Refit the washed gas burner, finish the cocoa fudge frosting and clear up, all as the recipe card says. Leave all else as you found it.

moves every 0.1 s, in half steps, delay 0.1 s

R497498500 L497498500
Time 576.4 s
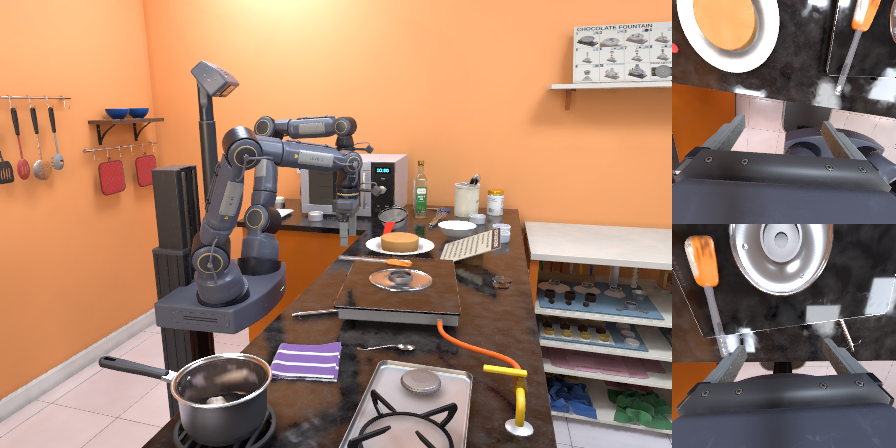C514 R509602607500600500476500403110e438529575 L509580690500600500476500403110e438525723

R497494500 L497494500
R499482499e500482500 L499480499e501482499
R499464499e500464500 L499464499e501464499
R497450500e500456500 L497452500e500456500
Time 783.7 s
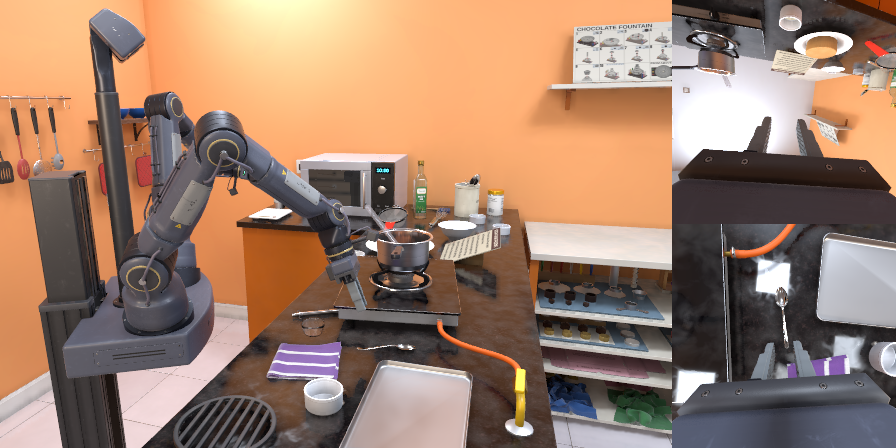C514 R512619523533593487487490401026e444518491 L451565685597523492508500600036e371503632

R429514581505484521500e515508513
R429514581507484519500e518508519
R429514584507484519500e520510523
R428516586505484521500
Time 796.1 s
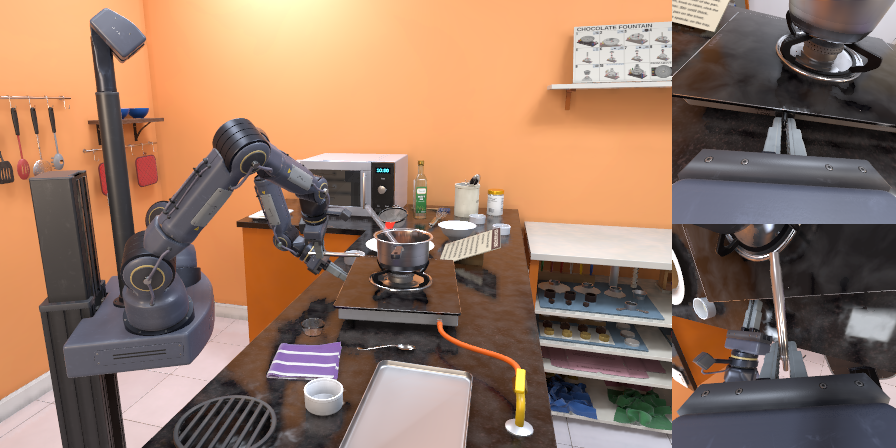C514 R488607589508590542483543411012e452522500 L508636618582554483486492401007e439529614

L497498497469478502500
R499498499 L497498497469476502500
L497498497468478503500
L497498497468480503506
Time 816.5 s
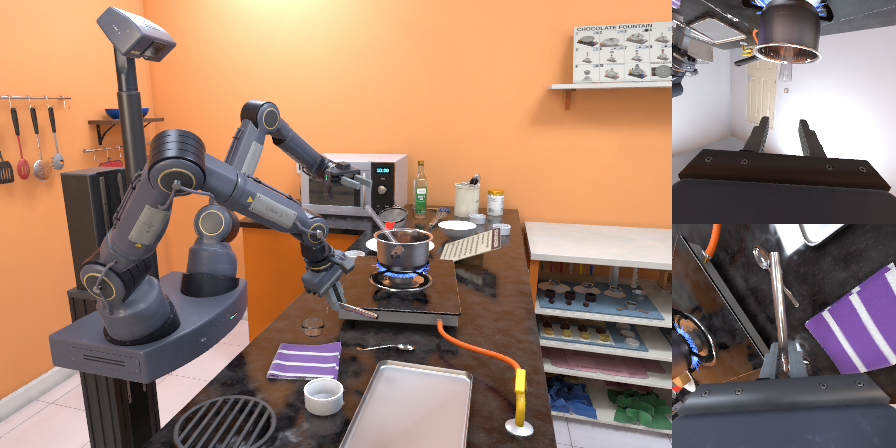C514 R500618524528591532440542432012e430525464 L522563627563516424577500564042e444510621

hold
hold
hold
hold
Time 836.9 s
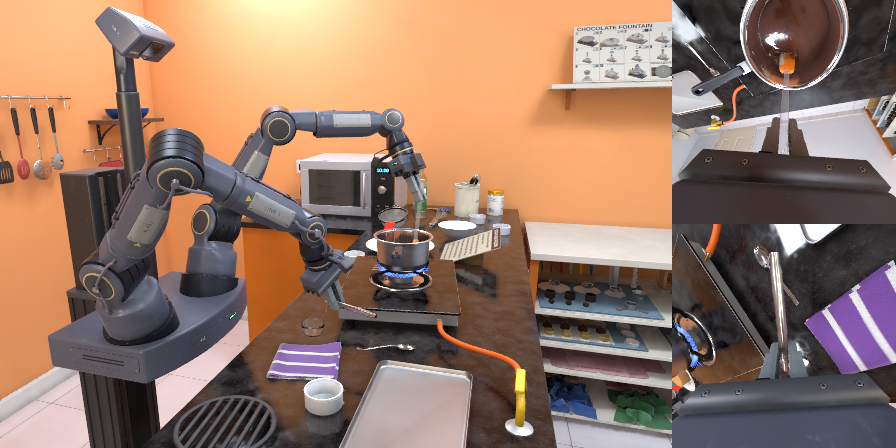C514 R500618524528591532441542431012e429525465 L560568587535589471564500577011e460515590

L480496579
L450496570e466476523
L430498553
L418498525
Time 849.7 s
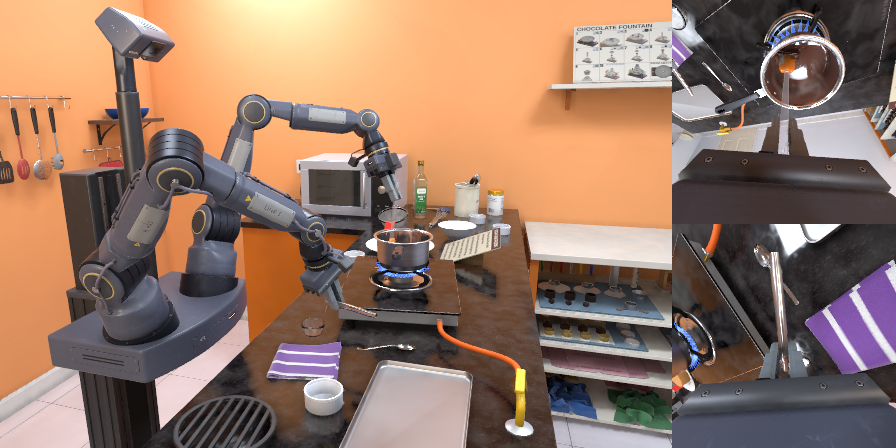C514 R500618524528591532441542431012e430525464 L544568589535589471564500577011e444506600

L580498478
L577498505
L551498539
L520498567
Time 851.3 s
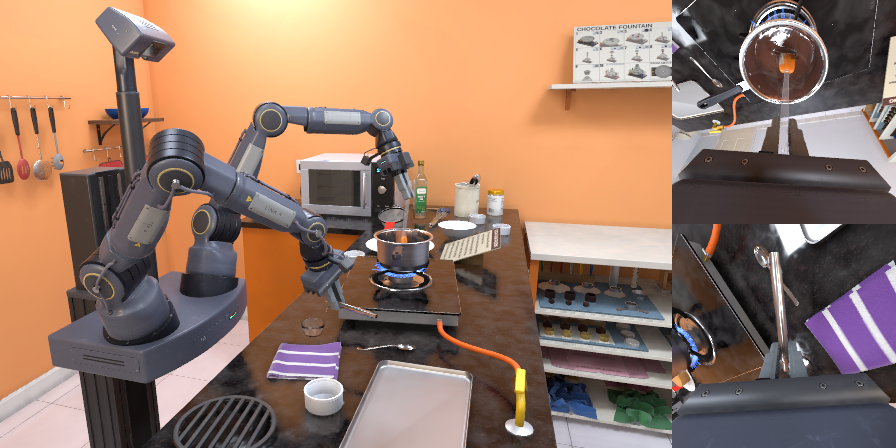C514 R500618524528591532441542431012e430525464 L553568597535589471564500577011e454511599

L443496545
L424496509
L439498463
L470498432
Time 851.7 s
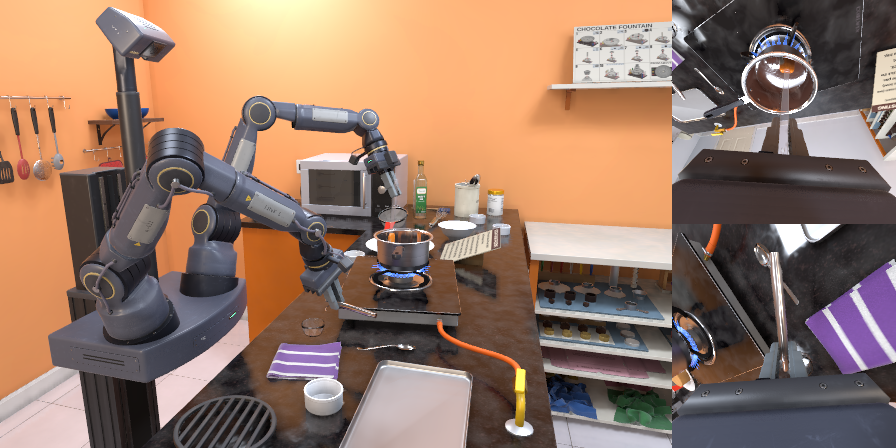C514 R499618524528591532441542431012e429525465 L542567603537588471563499577011e446507605

L507500420
L533500425
L557498443
L572496460
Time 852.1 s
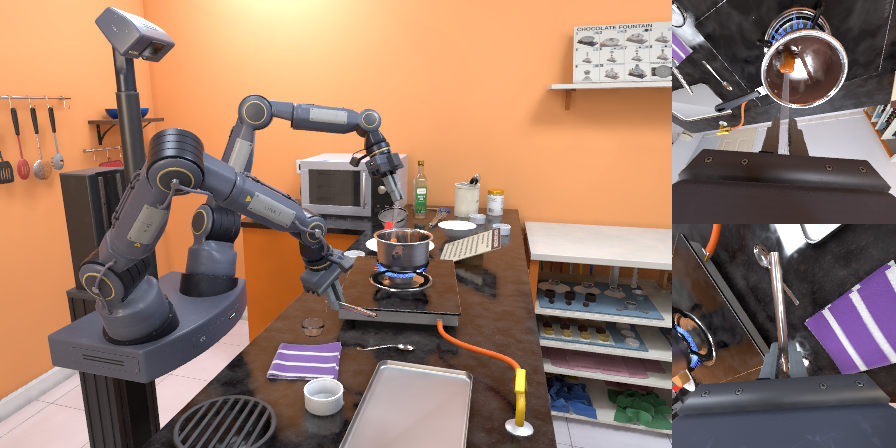C514 R500618524528591532441542431012e430525464 L545568587535589471564500577011e445506601

L579498488
L573498515
L545498543
L514498562
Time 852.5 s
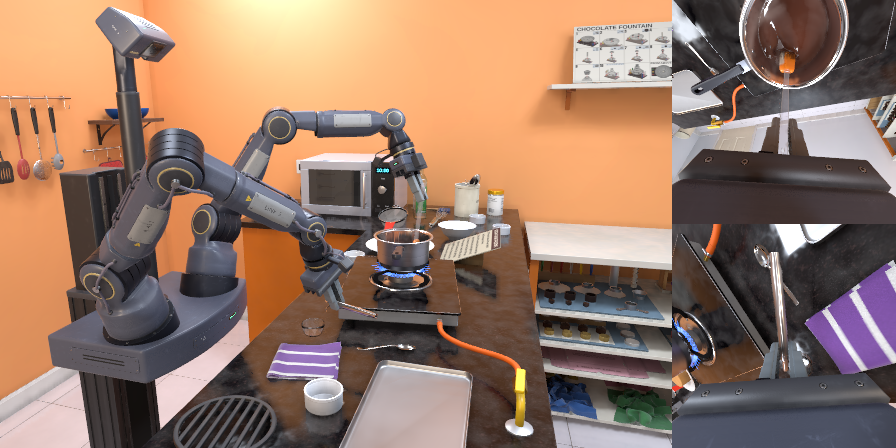C514 R500618524528591532441542431012e429525465 L561568586535589471564500577011e461515594

L493498561
L482496543
L484498523
L489498512
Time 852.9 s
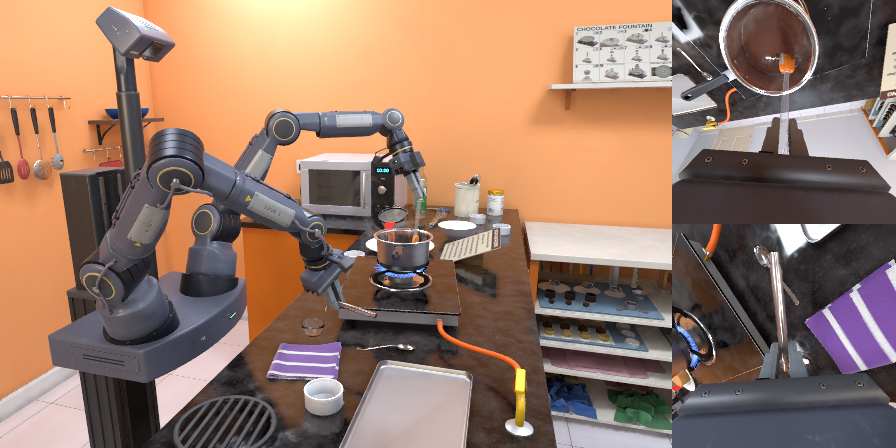C514 R499618524528591532441542431012e429525465 L560567597536589471564500577011e462516599

hold
L496498502
hold
hold
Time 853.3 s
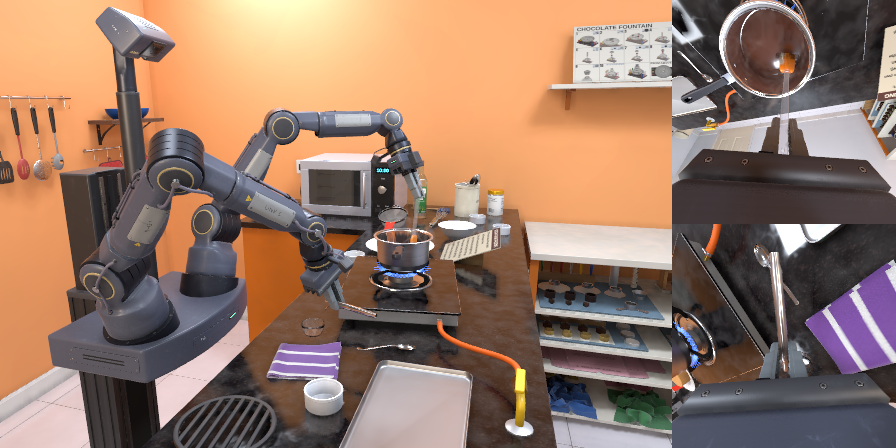C514 R500618524528591532441542431012e429525464 L560568598536589471564500577011e462516600

hold
hold
L482496514
L463496529
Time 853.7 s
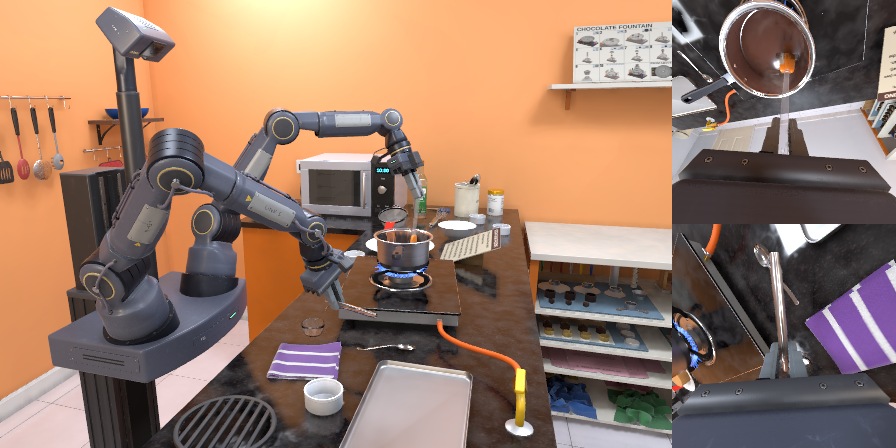C514 R500618524528591532441542431012e429525465 L560568599536589471564500577011e462516600

L441496533e451470515
L423498525e434464516
L418498498
L428498470
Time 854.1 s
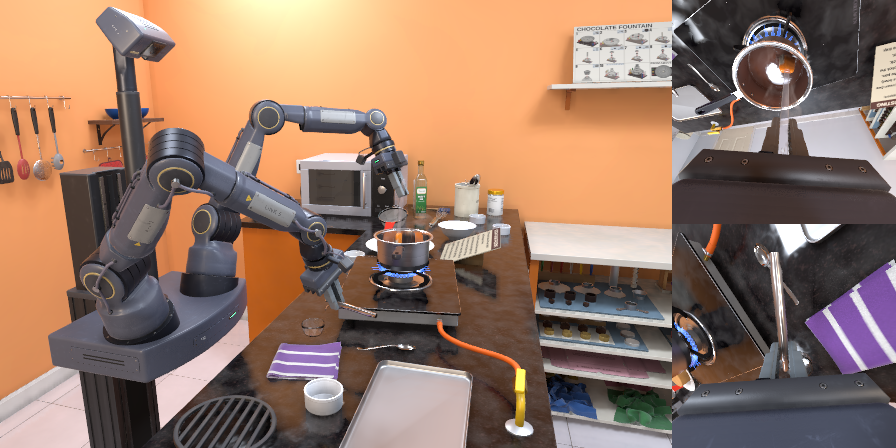C514 R500618524528591532441542431012e430525465 L547568604537588471563499577011e451510603

L462498441
L498498425
L535500426
L555500445
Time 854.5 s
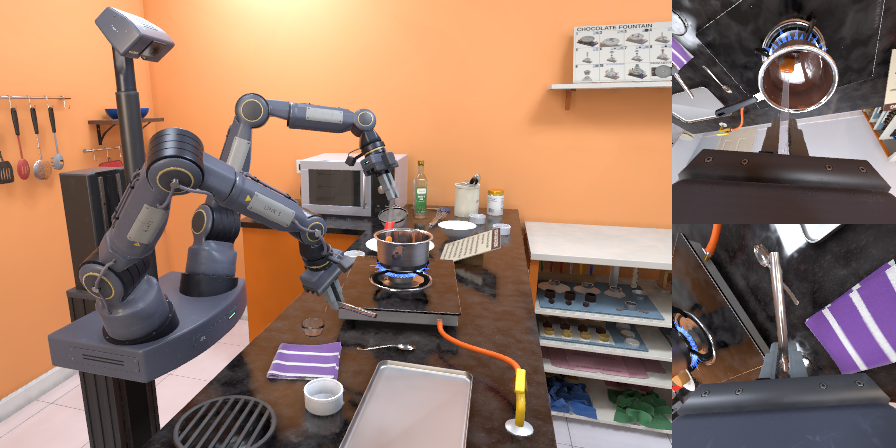C514 R500618524528591532441542431012e430525464 L542567592536589471564500577011e442506604

L556498492
L544496535
L498496555
L457498547
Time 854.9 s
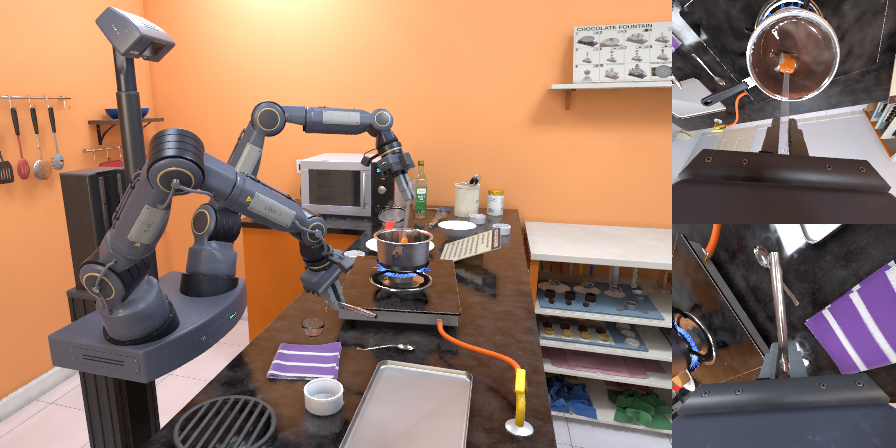C514 R500618524528591532441542431012e430525465 L552568592535589471564500577011e453510598

L441496503
L457498458
L503500438
L544500440
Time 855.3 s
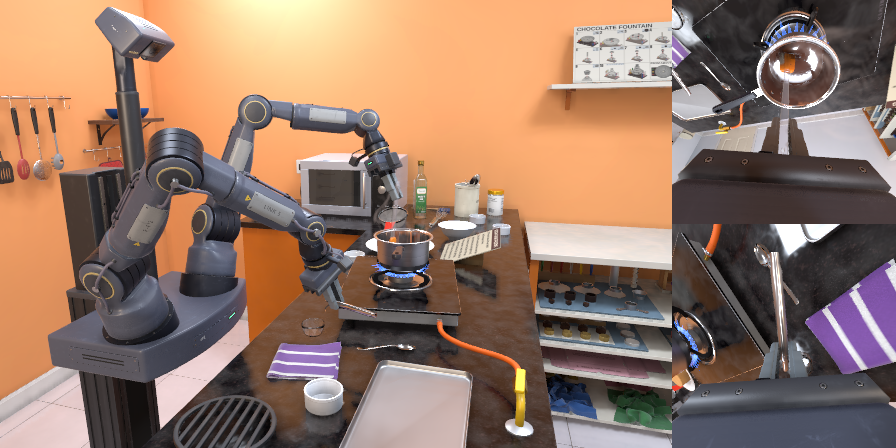C514 R499618524528591532441542431012e429525465 L543568591536589471564500577011e445506602

L572498463
L577498489
L566498525
L539498555
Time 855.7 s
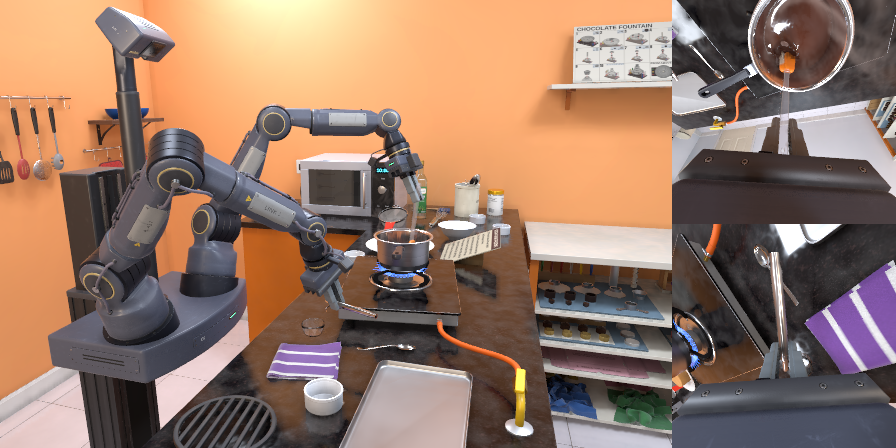C514 R500618524528591532441542431012e430525465 L558568585535589471564500577011e458513594

L506496573
L474496579
L445496564
L427496550
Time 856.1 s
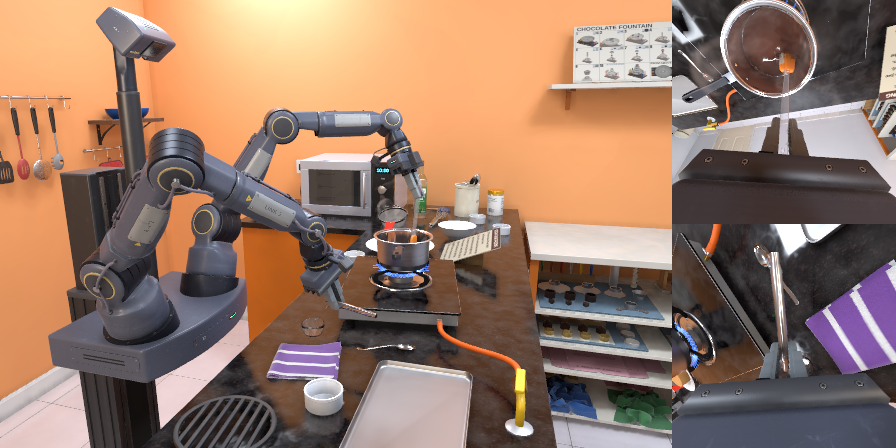C514 R500618524528591532441542431012e429525465 L558568600536588471564500577011e461515600

L418496522
L418498498
L440500462
L467500435
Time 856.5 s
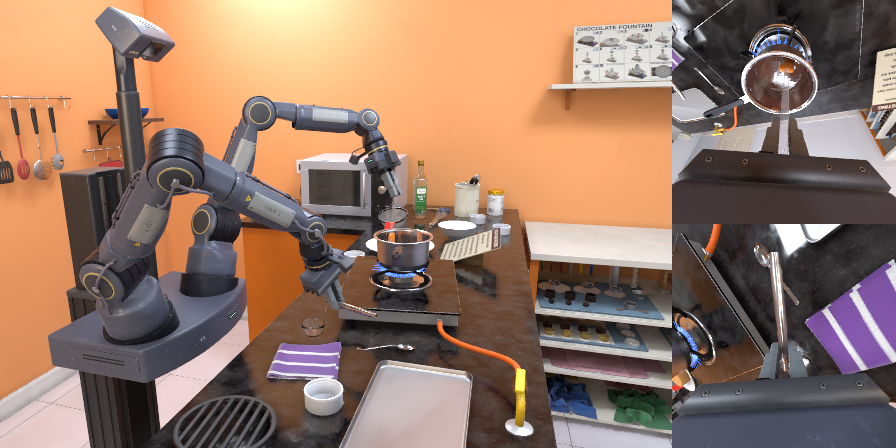C514 R499618524528591532441542431012e430525464 L542567603537588471564499577011e446507606

L505500420
L534498423
L558498439
L572498460
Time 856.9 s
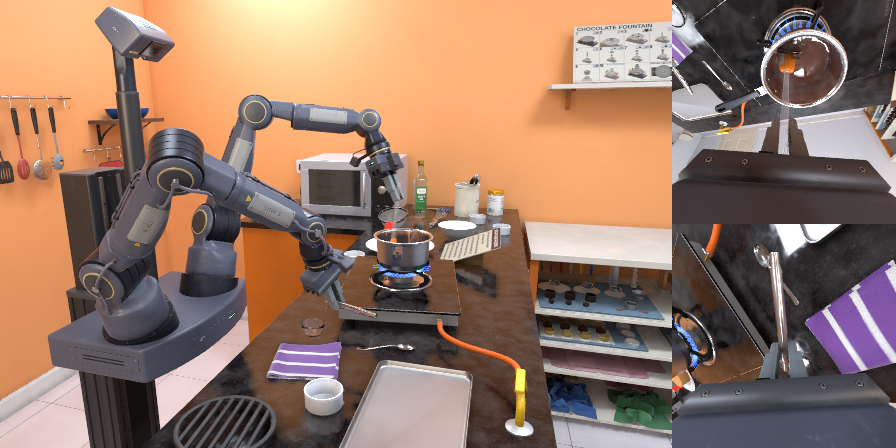C514 R500618524528591532441542431012e430525464 L545568587535589471564500577011e445507602

L579498488
L573498515
L539498546
L499496567
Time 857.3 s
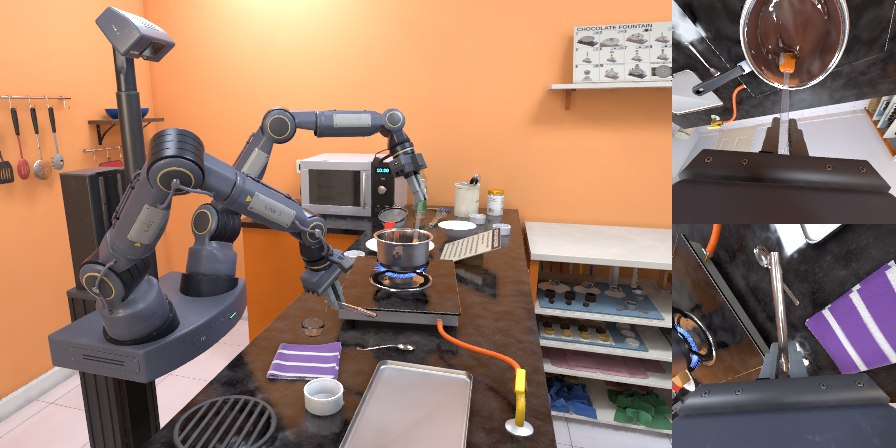C514 R500618524528591532441542431012e430525465 L561568586535589471564500577011e461515595

L458496559
L433496523
L444498476
L476498443
